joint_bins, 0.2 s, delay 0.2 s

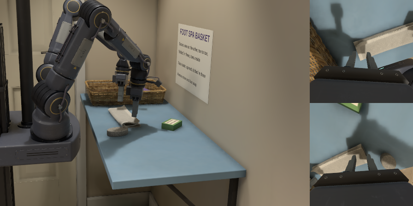R joints -27 31 -5 105 -14 55 51, 407 -66 65, -7 5 -100, -31 -95 -3, 32. L joints -5 21 -1 112 -11 54 -6, 390 173 65, -10 -18 -98, -29 -93 20, 31. Torso joints 406. Base. Camera 49 -1615 538, 27 93 -26, 96 -27 4

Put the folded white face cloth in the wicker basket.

136 124 135 134 128 121 103 74 123 125 123 134 124 120 153 73 128 128 128 128
